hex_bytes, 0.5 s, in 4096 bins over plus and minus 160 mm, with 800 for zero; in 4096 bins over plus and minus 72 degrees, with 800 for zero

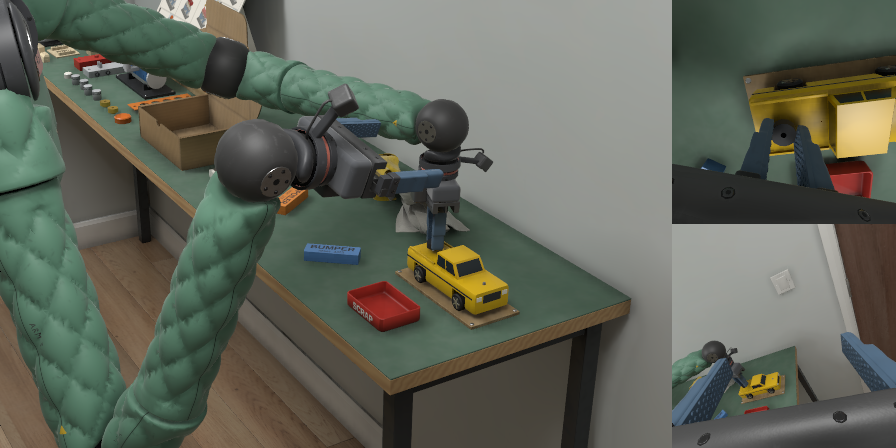R 76 493 1229, 77 20 61, 57 21 -79, 110. L 173 859 1742, -2 100 0, 17 0 -99, 22. Base. Camera 935, 0 43 90, 100 0 0

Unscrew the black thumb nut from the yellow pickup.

8008008008008008000007CD7EF8268037E27F8E51800800800
